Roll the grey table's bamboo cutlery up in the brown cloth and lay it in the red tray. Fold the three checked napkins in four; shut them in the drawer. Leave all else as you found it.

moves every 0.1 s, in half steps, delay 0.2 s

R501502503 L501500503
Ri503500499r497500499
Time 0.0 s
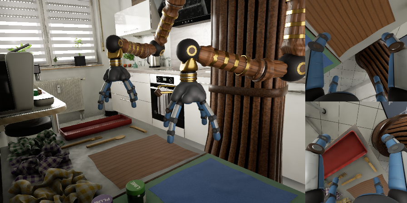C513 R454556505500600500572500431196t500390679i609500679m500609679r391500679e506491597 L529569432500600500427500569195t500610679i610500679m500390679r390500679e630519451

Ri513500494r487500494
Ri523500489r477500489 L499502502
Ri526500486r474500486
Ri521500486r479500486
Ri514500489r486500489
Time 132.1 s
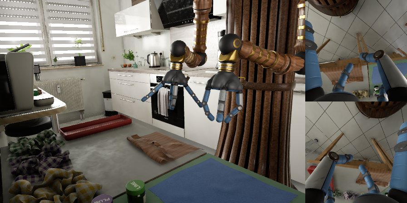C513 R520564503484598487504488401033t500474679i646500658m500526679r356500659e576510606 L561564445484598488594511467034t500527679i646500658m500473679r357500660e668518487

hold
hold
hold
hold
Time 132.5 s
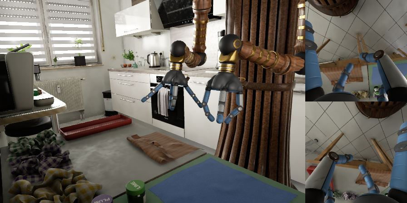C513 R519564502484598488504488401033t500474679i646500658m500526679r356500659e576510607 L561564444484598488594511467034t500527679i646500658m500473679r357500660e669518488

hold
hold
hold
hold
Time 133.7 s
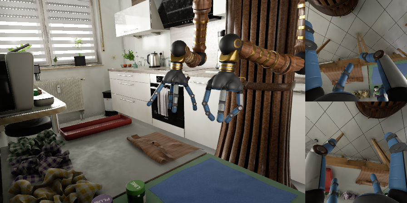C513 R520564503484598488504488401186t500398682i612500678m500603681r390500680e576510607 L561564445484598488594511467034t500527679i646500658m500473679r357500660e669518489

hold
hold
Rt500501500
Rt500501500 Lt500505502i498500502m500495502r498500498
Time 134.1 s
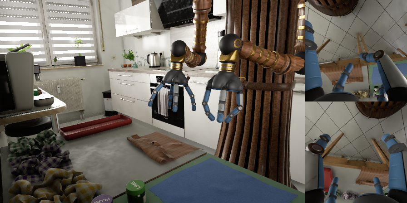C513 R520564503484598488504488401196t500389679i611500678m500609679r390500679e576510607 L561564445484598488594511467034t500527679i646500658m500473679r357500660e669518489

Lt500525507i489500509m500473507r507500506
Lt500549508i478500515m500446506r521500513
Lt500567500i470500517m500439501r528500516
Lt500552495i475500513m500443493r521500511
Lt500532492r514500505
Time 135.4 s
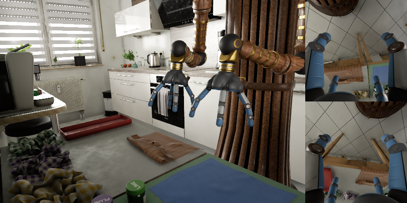C513 R520564503484598488504488401196t500392679i608500679m500608679r393500679e576510607 L561564445484598488594511467195t500607679i608500679m500392679r392500679e669518489

R505508498497502503500t500505500i489500500m500490500r511500500 L500508504496498505500t500495500i490500500m500510500r511500500
R506510496496502505500t500505500i489500500m500489500r511500500 L499510504498498506500t500495500i489500500m500511500r512500500
R506510496493502506500t500506500i488500500m500489500r512500500 L501510503498498506500t500494500i489500500m500511500r513500500
R506510496494502504500t500508500i488500500m500489500r512500500 L501510503495496507500t500493500i489500500m500511500r512500500
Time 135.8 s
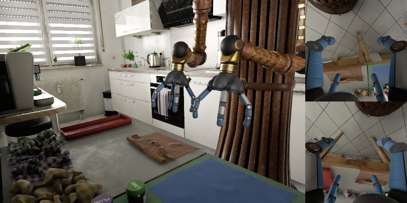C513 R521565502481597485503486401166t500406679i590500679m500591679r410500679e577509609 L561565445481597486594514468165t500593679i591500679m500409679r410500679e672518490

R506510496494502504500t500508500i488500500m500489500r512500500 L499510502495496507500t500492500i489500500m500511500r512500500
R504510495493504506500t500509500i488500500m500489500r512500500 L499508502497498507500t500492500i489500500m500511500r512500500
R504512495494504504500t500509500i488500500m500489500r512500500 L499510502497498507500t500492500i489500500m500511500r512500500
R504512495494502504500t500509500i488500500m500488500r512500500 L499510502495496507500t500491500i488500500m500511500r512500500
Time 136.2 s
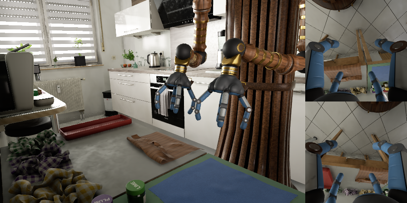C513 R522567500478596482502482402145t500414679i578500679m500579679r423500679e578508611 L561567445477596483594517470145t500585679i579500679m500421679r423500679e675517492

R504510495496502505500t500509500i488500500m500488500r512500500 L499510502496496505500t500491500i488500500m500512500r512500500
R504510495496502505500t500509500i488500500m500488500r512500500 L499510502498498506500t500491500i488500500m500512500r512500500
R502512494493502506500t500511500i488500500m500488500r512500500 L497508501497498507500t500489500i488500500m500512500r512500500
R502512494493504506500t500512500i488500500m500487500r512500500 L497508501495498507500t500488500i487500500m500513500r512500500
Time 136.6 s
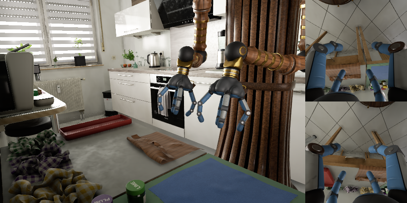C513 R523569498474594479500478402120t500426679i563500679m500565679r437500679e578508613 L561569444473594481594521472120t500574679i565500679m500434679r438500679e678517494

R500510494494504504500t500512500i488500500m500487500r512500500 L497510501495498507500t500488500i487500500m500513500r511500500
R500510494494502504500t500512500i495500500m500494500r505500500 L497510501497496507500t500488500i494500500m500506500r505500500
R502510494496502505500t500513500i495500500m500494500r505500500 L500510500498496506500t500488500i494500500m500506500r504500500
R502510494494502504500t500512500r502500500 L499510502496498505500t500488500
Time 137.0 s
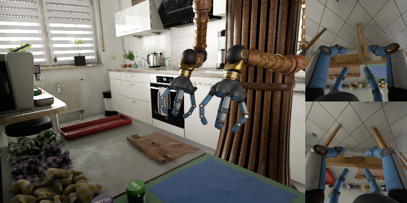C513 R523571496469592476498474403090t500440679i549500679m500550679r452500679e579507614 L560571444468592478593525472090t500560679i550500679m500450679r452500679e681516495

R500510494493502506500t500503499i492500498m500491498r508500498 L496510500495498507500t500497499i491500498m500509498r508500498
R500510494493502506500t500502500i499500500m500499500r501500500 L496510500495498507500t500498500i498500500m500502500r501500500
R500510494494504504500t500502500 L498510499497498507500t500497499i497500499m500504499r503500499
R498512493496504505500 L498510499497496507500t500491498i492500497m500509497r508500497
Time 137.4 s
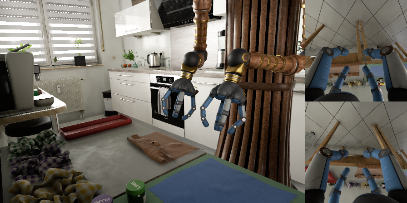C513 R523573494465590473498470405069t500453679i541500678m500542678r458500678e580507615 L559573443464590474592529474069t500547679i542500678m500458678r459500678e684515497

R498512493496502505500t500502500 L498508499496496505500t500499500i501500500m500499500r499500500
R500510494494502504500 L496508500496498505500t500501501i504500501m500495501r496500501
R498510493493502506500 L496510500497498507500
R498510495493502506500 L496510500497498507500
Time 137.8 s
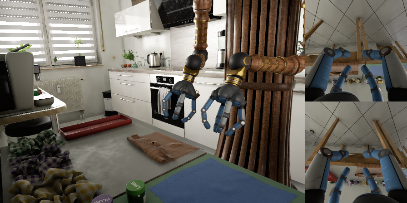C513 R523575492462588471497467406069t500456679i543500679m500544679r457500679e580507614 L559575442461588472591532476059t500541678i538500677m500463677r463500677e685515498

R498510495494502504500 L498510499495496507500r498500501
R498510493496502505500 L498510499496496505500
R498510493496504505500 L496510499498498506500
R498512495494504504500 L494510498497498507500
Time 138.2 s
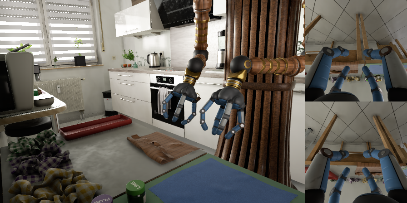C513 R522577490458585468496463407068t500456679i543500679m500544679r457500679e581507614 L558576441457585469590537477068t500544679i543500679m500456679r457500678e687514499

R497510492494502504500 L496510499495498507500
R497510492496500505500 L496510500496498505500
R495510491496500505500 L494510500496498505500
R495510491496500505500 L491510496496500505500
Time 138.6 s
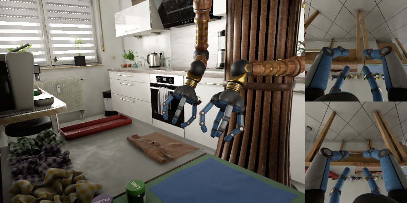C513 R521579487454582466496459409068t500456679i543500679m500544679r457500679e582507613 L556579440454582466589541477068t500544679i543500679m500456679r456500679e688514500

R493510491496500505500 L490510494496500505500
R491512490496500505500 L488508493496500505500
R489510489496500505500 L487510495496500505500
R491510490496500505500 L487510495496500505500
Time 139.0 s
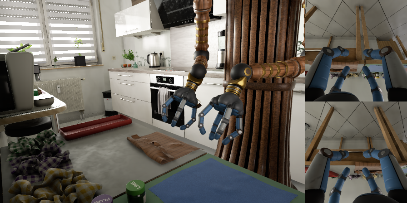C513 R520580485451579464497457410068t500456679i543500679m500544679r457500679e582508611 L555580439451579464587543477068t500544679i543500679m500456679r456500679e687514500

R490510487496500505500 L485510494496500505500
R489510485497500503500 L483510493496500505500
R489510485497500503500 L482510491496500505500
R488510487496500505500 L482510491496500505500
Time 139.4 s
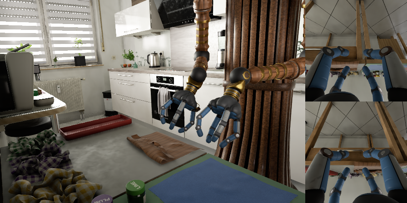C513 R518582481448576462499454411068t500456679i543500679m500544679r457500679e582509609 L551582437449577461586545476068t500544679i543500679m500456679r456500679e686514499

R488510487496500505500 L481510493496500505500
R486510486496500505500 L481508493496500505500
R485510488498500506500 L481510493
R489508489497500503500 L483508493499500504500
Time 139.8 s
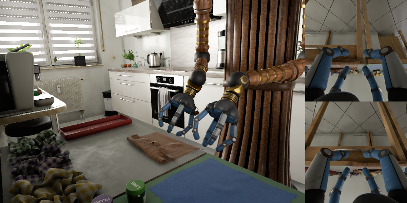C513 R514584477445573459500452412068t500456679i543500679m500544679r457500679e582511605 L546584434445573459584548474068t500544679i543500679m500456679r456500679e682515497

R493506491497500503500 L487506495499500504500
R493506495 L493506497497500503500
R496504499 L496504500
hold
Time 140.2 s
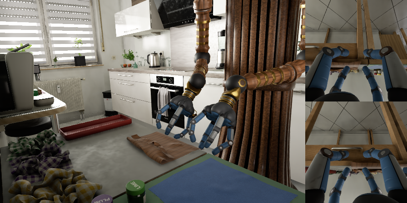C513 R512586474444571458502450413068t500456679i543500679m500544679r457500679e581512603 L543586432444571458583549474068t500544679i543500679m500456679r456500679e680516496

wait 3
R499502502 L499500502
R496502499 L496500500
R494500498 L494502500
R493500497 L493502497
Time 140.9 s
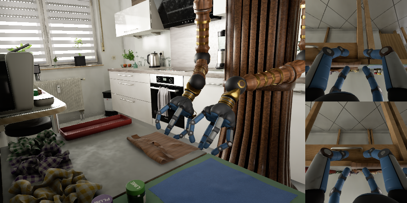C513 R511586474443571458502450413068t500456679i543500679m500544679r457500679e581512602 L542586432443571457582550473068t500544679i543500679m500456679r456500679e680516496

R491502496 L491500496
R491502496 L491500496
R493502495 L491500496
R491500494 L491500496
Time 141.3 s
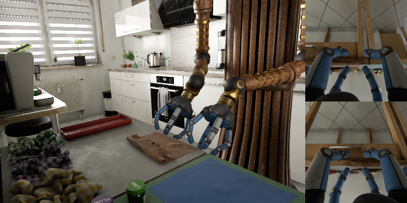C513 R510586472443571458502450413068t500456679i543500679m500544679r457500679e581512601 L541586431443571457582550473068t500544679i543500679m500456679r456500679e678516495

R491500496 L491502496
R491502496 L491502496
R491502496 L491500496
R491500496 L491500496
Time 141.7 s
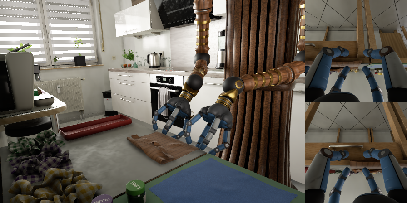C513 R508586471443571458502450413068t500456679i543500679m500544679r457500679e580513599 L539586429443571457582550473068t500544679i543500679m500456679r456500679e676517494

R493500497 L491500494
R493502495 L493502495
R491502494 L493502497
R491500496 L491500496
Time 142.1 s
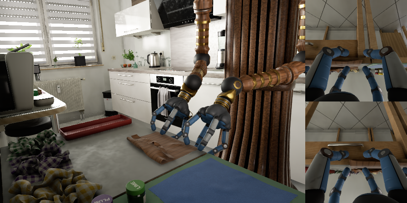C513 R506586469443571458502450413068t500456679i543500679m500544679r457500679e580514597 L537586428443571457582550473068t500544679i543500679m500456679r456500679e674517493

R491500496e485506479 L491500496
R491502496 L491500496
R493502497 L493502497
R494502498 L494502498
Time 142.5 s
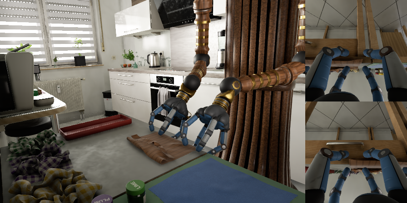C513 R504586468443571458502450413068t500456679i543500679m500544679r457500679e578514596 L535586426443571457582550473068t500544679i543500679m500456679r456500679e672518491

hold
L499500502
hold
hold
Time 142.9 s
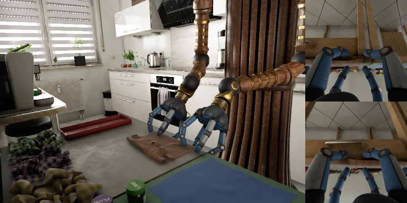C513 R502586467443571458502450413068t500456679i543500679m500544679r457500679e578514594 L534586425443571457582550473068t500544679i543500679m500456679r456500679e671518490

R501498503i499500500m500499500r501500500 L500498504t500497500i498500500m500502500r502500500
R501496503t500504499i494500498m500494498r505500498 L500494504t500496499i496500499m500505499r505500499
R503494503t500502500i498500500m500497500r502500500 L500494504t500498500i499500500m500502500r502500500
R502494505i498500499m500497499r502500499 L502496505t500496500i496500500m500504500r505500500
R502496505t500506498i492500497m500492497r508500497 L502496505t500499500i498500500m500502500r503500500
R500496504t500504500i496500500m500496500r503500500 L502494505t500494498i491500497m500509497r509500497
